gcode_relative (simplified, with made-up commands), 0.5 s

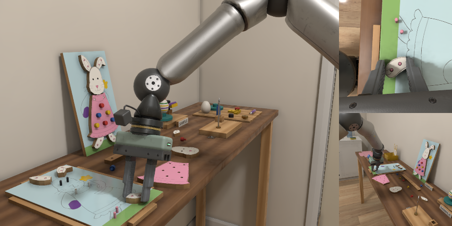R 509 180 828, -5 37 -93, 99 14 0, 31. Camera 160 632 1129, 50 -84 -23, -86 -51 -1

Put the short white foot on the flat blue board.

G91 G1 X-0.1 Y-0.1 Z-0.4 A0.0 B0.0 C0.0 S45.5
